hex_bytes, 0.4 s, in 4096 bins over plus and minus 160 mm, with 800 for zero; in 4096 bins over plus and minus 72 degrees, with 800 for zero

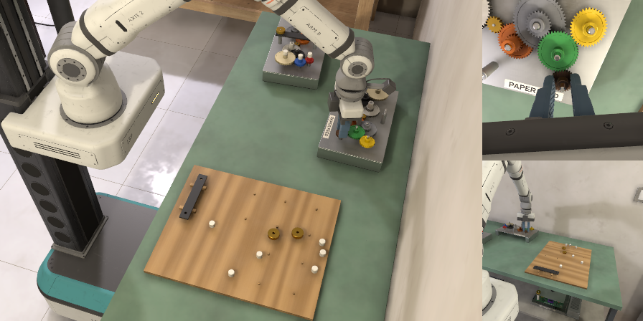R 250 969 927, 0 100 1, 5 0 -100, 18. Base. Camera 1893, 0 76 65, 100 0 0

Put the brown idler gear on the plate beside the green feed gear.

7FC80C72A800800800C0A800800800
